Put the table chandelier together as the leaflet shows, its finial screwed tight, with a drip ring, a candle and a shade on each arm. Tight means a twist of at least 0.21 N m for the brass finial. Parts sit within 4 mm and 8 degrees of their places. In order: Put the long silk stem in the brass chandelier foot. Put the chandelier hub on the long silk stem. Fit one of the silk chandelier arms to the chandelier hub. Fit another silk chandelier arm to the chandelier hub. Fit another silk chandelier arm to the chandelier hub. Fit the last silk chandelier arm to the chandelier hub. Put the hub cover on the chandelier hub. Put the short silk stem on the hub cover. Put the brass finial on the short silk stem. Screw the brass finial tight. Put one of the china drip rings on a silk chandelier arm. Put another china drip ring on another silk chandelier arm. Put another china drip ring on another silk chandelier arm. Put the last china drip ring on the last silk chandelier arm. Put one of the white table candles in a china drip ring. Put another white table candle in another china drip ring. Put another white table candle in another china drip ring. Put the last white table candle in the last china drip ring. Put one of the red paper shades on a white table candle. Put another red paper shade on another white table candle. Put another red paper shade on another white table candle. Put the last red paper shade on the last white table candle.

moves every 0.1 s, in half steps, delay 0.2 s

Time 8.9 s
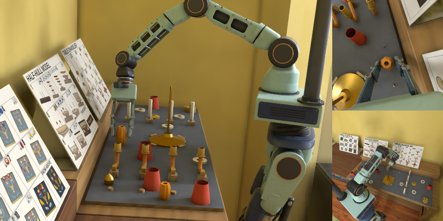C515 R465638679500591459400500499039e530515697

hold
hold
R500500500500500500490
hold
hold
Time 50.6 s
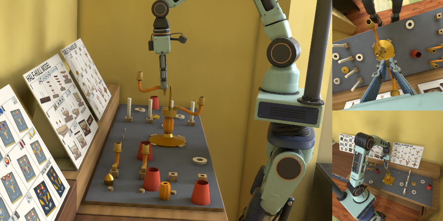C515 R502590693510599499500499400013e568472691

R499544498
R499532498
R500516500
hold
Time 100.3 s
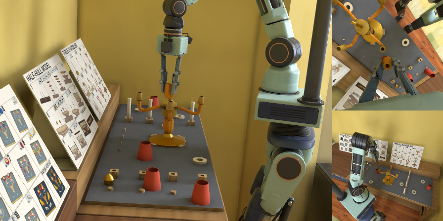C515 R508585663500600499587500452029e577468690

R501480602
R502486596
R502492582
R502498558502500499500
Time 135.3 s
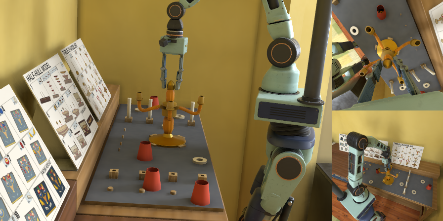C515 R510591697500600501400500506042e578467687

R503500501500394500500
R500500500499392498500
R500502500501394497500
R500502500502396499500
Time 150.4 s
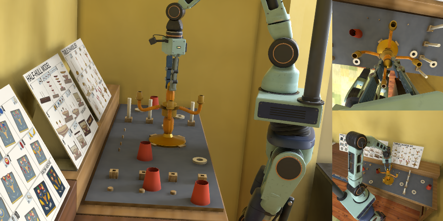C515 R510592697500600500462500593028e577467683

R502498499500544500500
R502498499500534500500
hold
hold
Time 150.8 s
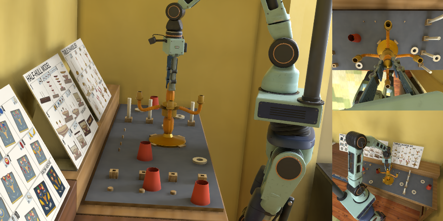C515 R509592697500600500480500598028e576467682

R502500499500504500518
hold
hold
hold
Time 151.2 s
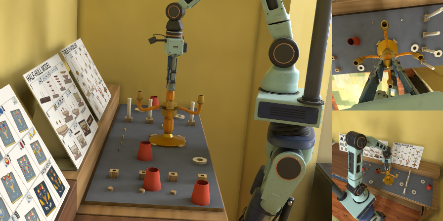C515 R510592697500600500483500599033e576467682

R500500500
hold
hold
R500486500
R500472500
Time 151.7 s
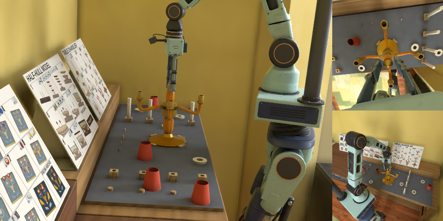C515 R510592697500600500484500599046e576467682

R500454500
R504444502500498500530
R519458514
R534484528500494500500
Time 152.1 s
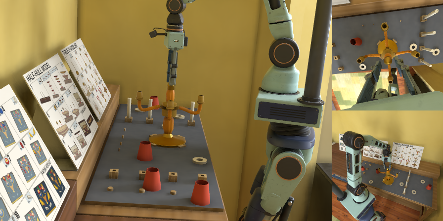C515 R510583697499600500483499599046e582465681

R550514541499484503500
R558538553498476504500
R555554560498470504500
R546566565499466506500
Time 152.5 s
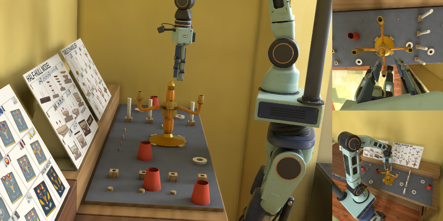C515 R520585706497600499473500596047e588463682

R532574565499466506500
R519578564496466505500
R502582563496466505500
R488580562499466506500e450542582
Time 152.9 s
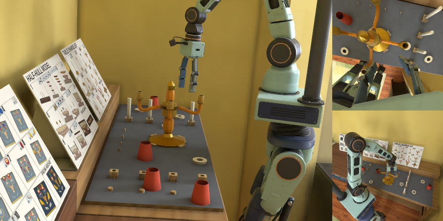C515 R527601720494600496449501586076e581467691

R477580560499466506500
R467580559497466507500
R456578554496466505500
R451574550496468505500
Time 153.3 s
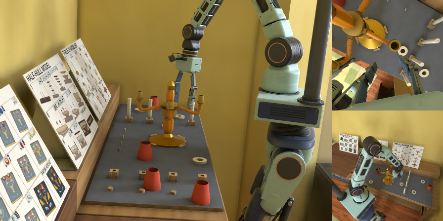C515 R522619734492599491429501570076e570478710

R454570544498474504500
R460562538499482503500
R470546524499490503500
R483530511
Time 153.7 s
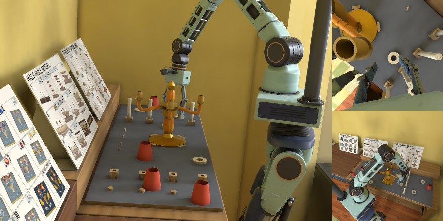C515 R512634743493599486416501554076e560494724

R493514504
hold
R500498500
hold
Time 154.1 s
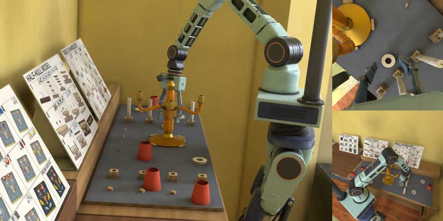C515 R510638745492599486415501553076e558498727

hold
hold
R500514500501498502500
R500526500
R500532500
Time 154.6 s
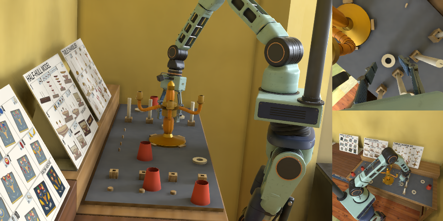C515 R510639745492599486415500553076e558498727

R500530500502500499500
R500518500
hold
hold
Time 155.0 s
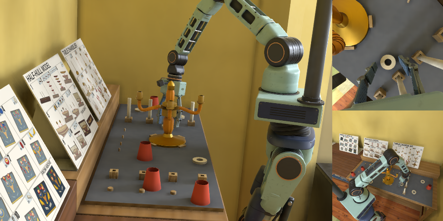C515 R510645745492599487415500553076e556502728

R500500500500500500467
hold
hold
hold
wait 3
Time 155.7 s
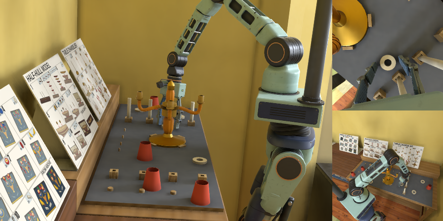C515 R510645745492599487415500553075e556502728

hold
hold
hold
hold
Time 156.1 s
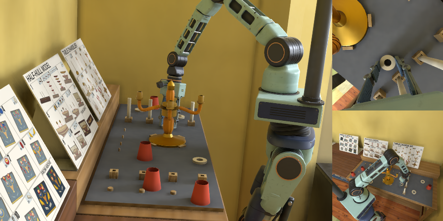C515 R510645745492599487415500553050e556502728

hold
R500488500500500500490
R500472500
R500452500
R500434500e527458483
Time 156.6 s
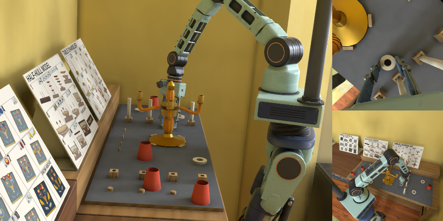C515 R510643745492599487415500553050e557500727

R500414500
R500402500
R500396500
R499396498
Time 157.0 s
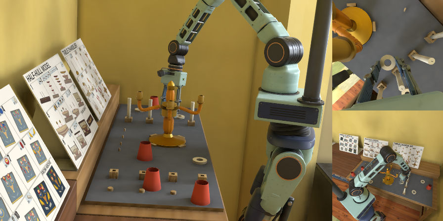C515 R510627745491599488415499553050e564489721

R498396497
R493396493
R485400481497498499500
R476406466497496499500
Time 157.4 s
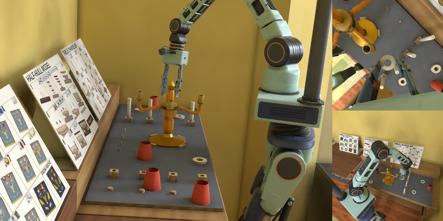C515 R510604744491599488415499553050e571478712

R465424449
R455440434
R446464423500498500500
R443486418498496501500e484500482
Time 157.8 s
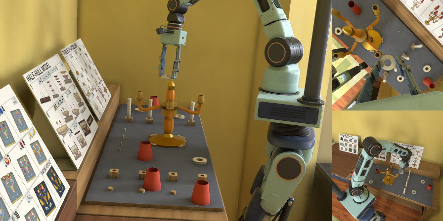C515 R504585735492599487414500551050e574473703

R442510416e475508490
R444524420498498501500
R450536425
R460542438
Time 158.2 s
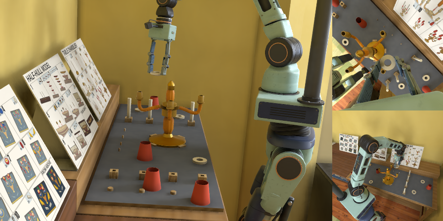C515 R492584717492599486413500550050e569474699

R475536464
R486526483
R497514495
hold
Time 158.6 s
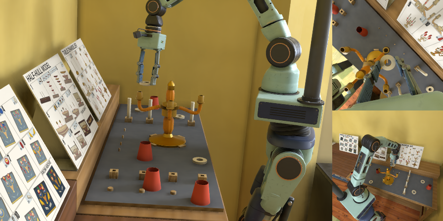C515 R485592706492599486413500549050e563477697

R500500500500498500500
hold
hold
R496500493
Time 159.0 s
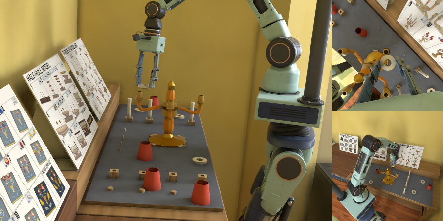C515 R484593705492599485413500549050e562477698

R491502487
R485504476
R482506469502500499500
R484506472
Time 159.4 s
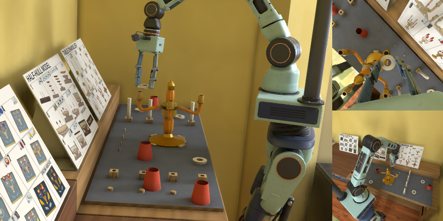C515 R483593703492599485413500549050e561478697

R488504481
R495504492
R499508498
R500510500
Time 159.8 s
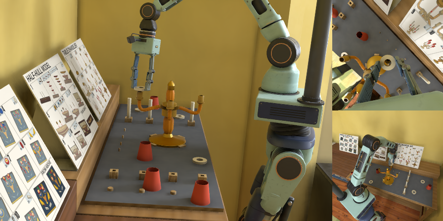C515 R480594698493599486413500549050e559479695

R500510500
R500510500
R500508500
R500506500
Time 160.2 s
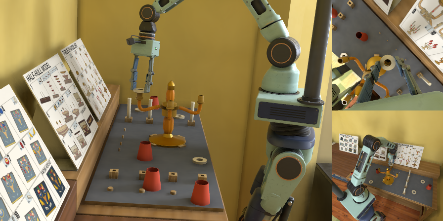C515 R480597698493599486413500549050e558480695

R500502500
hold
hold
R500506500
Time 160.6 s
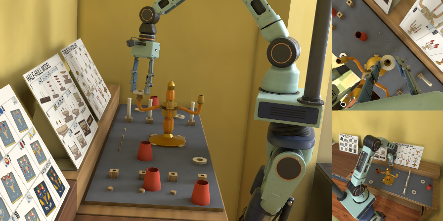C515 R480598698493599486413500549050e557480695

R500512500
R500516500
R500516500
R500514500
R500512500
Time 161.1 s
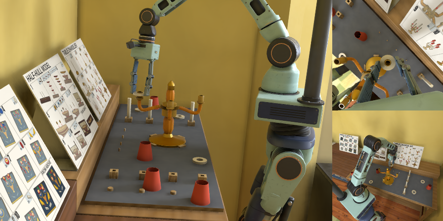C515 R480600698493599486413500549050e556481696

R500508500
hold
hold
R503504501500500500518
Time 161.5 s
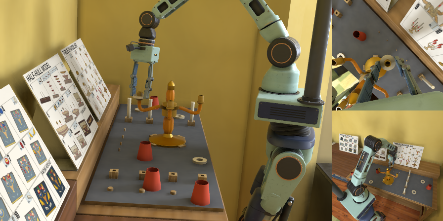C515 R480602698492599486413500549050e555482696

hold
hold
hold
hold
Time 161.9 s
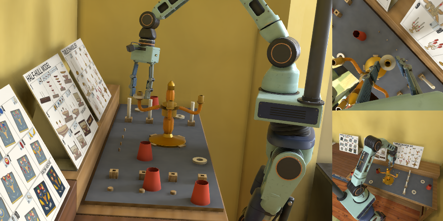C515 R480602698493599486413500549068e556482696

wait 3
R500488500
R498478501
R499474513
R499480529500500500508
